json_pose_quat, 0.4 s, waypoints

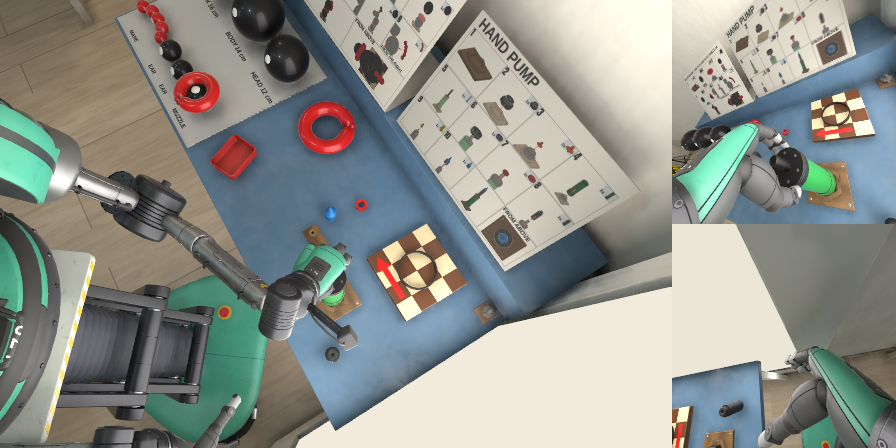R 322 -115 941, 52 55 -65, 21 -82 -53, 96, tips 15 -12 123, 21 106 124, 4 106 125, -13 107 122, -28 104 102. L 447 162 945, 0 0 -100, -43 -90 0, 52, tips 15 -14 124, 24 -81 125, 6 -80 125, -10 -40 64, -21 -39 57. Camera 474 12 1759, -3 30 -95, 100 10 0
{"right": {"position": [0.322, -0.115, 0.941], "rotation": [0.296, -0.909, -0.021, -0.293], "gripper": 0.096, "thumb": [0.015, -0.012, 0.123], "index": [0.021, 0.106, 0.124], "middle": [0.004, 0.106, 0.125], "ring": [-0.013, 0.107, 0.122], "little": [-0.028, 0.104, 0.102]}, "left": {"position": [0.447, 0.162, 0.945], "rotation": [0.001, -0.975, 0.222, 0.000], "gripper": 0.052, "thumb": [0.015, -0.014, 0.124], "index": [0.024, -0.081, 0.125], "middle": [0.006, -0.080, 0.125], "ring": [-0.010, -0.040, 0.064], "little": [-0.021, -0.039, 0.057]}}

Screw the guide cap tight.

{"left": {"position": [0.449, 0.162, 0.943], "rotation": [0.000, -0.831, 0.557, -0.001], "gripper": 0.036, "thumb": [0.016, -0.036, 0.120], "index": [0.023, -0.067, 0.123], "middle": [0.006, -0.068, 0.123], "ring": [-0.010, -0.040, 0.060], "little": [-0.021, -0.039, 0.054]}}
